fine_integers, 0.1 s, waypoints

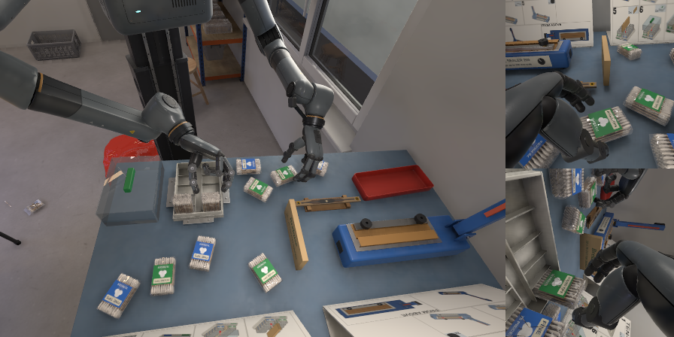R 540 -92 94, 76 -35 -54, 41 91 0, 52, tips 17 12 124, 27 81 125, 6 81 125, -13 40 66. L 565 167 42, -6 -53 -84, -99 12 0, 60, tips 17 -8 124, 27 -85 125, 6 -86 125, -13 -40 67. Camera 869 -224 617, -49 39 -78, 53 84 8
53977,-9239,9393,4533,21089,-2506,5236,1672,1248,12363,2668,8133,12493,560,8136,12494,-1311,4019,6616,56461,16737,4161,17753,-19998,5172,6047,1691,-845,12362,2706,-8525,12459,560,-8560,12463,-1311,-4038,6709

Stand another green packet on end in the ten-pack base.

53680,-9062,11179,4535,21080,-2516,5253,1663,1282,12362,2636,8091,12492,560,8082,12493,-1329,3984,6564,56341,16333,2845,17787,-20012,5227,6068,1684,-876,12362,2714,-8507,12459,560,-8570,12462,-1313,-4038,6719
